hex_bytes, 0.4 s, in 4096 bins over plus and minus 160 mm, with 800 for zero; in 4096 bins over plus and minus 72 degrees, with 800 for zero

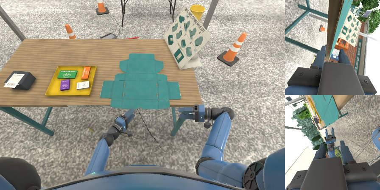R 223 731 344, -93 32 18, 27 93 -26, 44. L -65 796 375, 56 22 80, 3 -97 25, 40. Base. Head 0 57. Camera 1609, 0 84 54, 100 0 0

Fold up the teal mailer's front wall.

80080080080080080087F802847A3A8038047F1FFF800800800800800
